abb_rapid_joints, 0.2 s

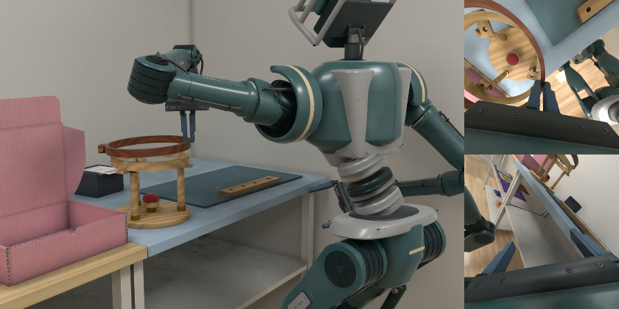R joints -45 24 3 121 -73 52 -152, 238 -128 766, 44 88 -19, 62 -14 77, 110. L joints 140 76 -120 129 -69 96 14, 315 298 1015, -1 -3 -100, -61 -79 2, 7. Torso joints 340. Base. Camera -899 1139 1240, 76 -62 -18, -63 -78 0
T_ROB_R: MoveAbsJ [-44.7,23.8,2.7,121.2,-73.4,52.0,-151.8], vmax, fine, tool0;
T_ROB_R: g_MoveTo 110.0;
T_ROB_L: MoveAbsJ [139.8,75.6,-120.5,129.3,-68.5,96.0,14.1], vmax, fine, tool0;
T_ROB_L: g_MoveTo 7.0;
Set_torso [339.8];
Set_base [0.0,0.0,0.0];

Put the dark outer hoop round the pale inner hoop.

T_ROB_L: MoveAbsJ [139.8,75.5,-120.4,129.5,-68.8,96.1,14.2], vmax, fine, tool0;
T_ROB_L: g_MoveTo 0.0;
Set_base [-0.2,0.0,0.0];
